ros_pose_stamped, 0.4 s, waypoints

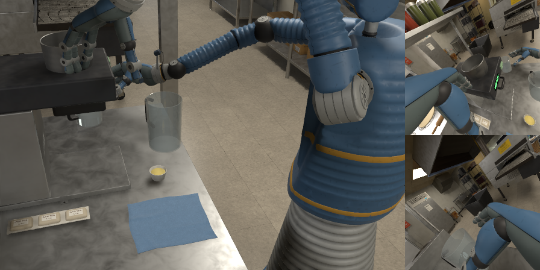R 1018 56 147, 46 82 -34, 87 -49 0, 154, tips 26 -17 196, 37 167 198, 7 168 200, -22 168 194. L 606 516 477, 0 0 -100, -100 0 0, 154, tips 26 17 196, 37 -167 198, 7 -168 200, -22 -169 194. Camera -98 1353 923, 38 -77 -52, -89 -46 2
right_pose: {position: {x: 1.0176, y: 0.0562, z: 0.1475}, orientation: {x: -0.707, y: -0.414, z: -0.493, w: 0.292}}
right_gripper: {position: 0.1536}
right_thumb: {thumb_x: 0.0264, thumb_y: -0.0175, thumb_z: 0.1963}
right_index: {index_x: 0.0370, index_y: 0.1671, index_z: 0.1985}
right_middle: {middle_x: 0.0070, middle_y: 0.1679, middle_z: 0.1996}
right_ring: {ring_x: -0.0220, ring_y: 0.1685, ring_z: 0.1937}
left_pose: {position: {x: 0.6056, y: 0.5163, z: 0.4772}, orientation: {x: 0.707, y: -0.707, z: 0.000, w: 0.001}}
left_gripper: {position: 0.1536}
left_thumb: {thumb_x: 0.0265, thumb_y: 0.0174, thumb_z: 0.1964}
left_index: {index_x: 0.0370, index_y: -0.1671, index_z: 0.1985}
left_middle: {middle_x: 0.0071, middle_y: -0.1677, middle_z: 0.1995}
left_ring: {ring_x: -0.0220, ring_y: -0.1687, ring_z: 0.1936}

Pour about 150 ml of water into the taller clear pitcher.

right_pose: {position: {x: 1.0484, y: 0.1077, z: 0.1108}, orientation: {x: -0.710, y: -0.410, z: -0.496, w: 0.287}}
right_gripper: {position: 0.1372}
right_thumb: {thumb_x: 0.0264, thumb_y: -0.0065, thumb_z: 0.1983}
right_index: {index_x: 0.0370, index_y: 0.1580, index_z: 0.1998}
right_middle: {middle_x: 0.0070, middle_y: 0.1559, middle_z: 0.1996}
right_ring: {ring_x: -0.0220, ring_y: 0.1556, ring_z: 0.1937}
left_pose: {position: {x: 0.6054, y: 0.5166, z: 0.4773}, orientation: {x: 0.707, y: -0.707, z: 0.000, w: 0.001}}
